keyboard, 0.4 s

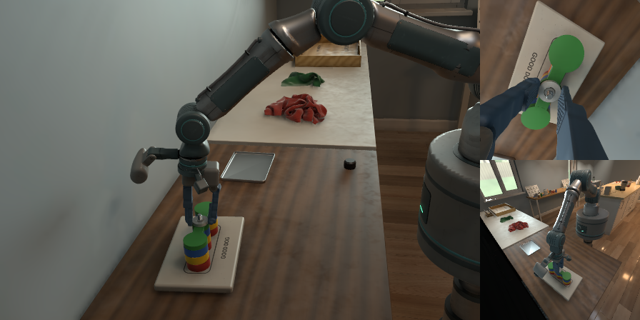R -150 615 912, -11 99 0, -99 -11 -5, 36. Base. Camera 725, -3 45 89, 100 6 0

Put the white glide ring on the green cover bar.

> d1 z12
